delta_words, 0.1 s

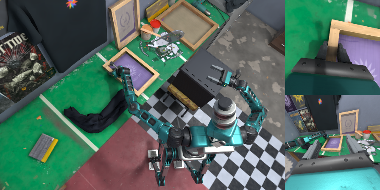R 576 955 609, -91 4 42, 42 0 91, 84. L -73 1289 760, -49 77 42, 66 0 75, 34. Camera 1319, 12 91 40, 99 -14 0

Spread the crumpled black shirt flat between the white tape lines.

R right 0 L right 33 up 1 away 8 cw 1 close 34
